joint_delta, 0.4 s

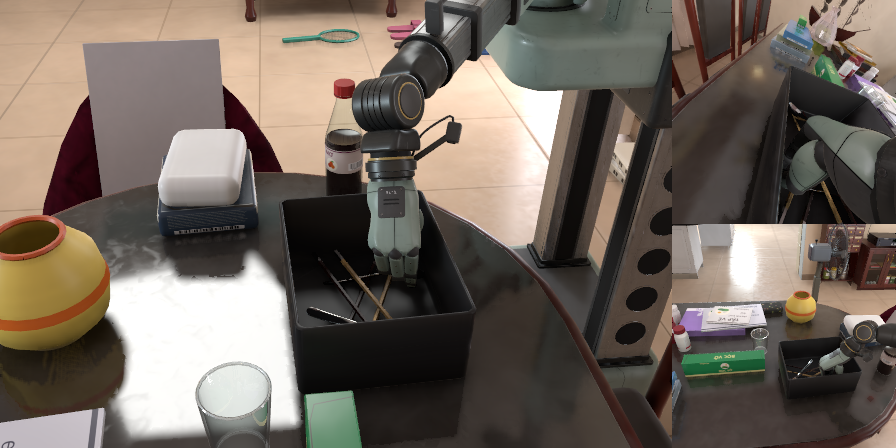R joints -51 77 100 59 23 -55 -33, 364 515 25, -17 -10 -98, 21 97 -14, 0, tips 15 37 124, 17 53 125, 6 45 63, -10 43 56. Torso joints 616. Camera 525 1231 613, -7 -82 -57, -100 9 0

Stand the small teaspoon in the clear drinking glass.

R486514506507431471678500t501505499i501495498m500500501r500500501
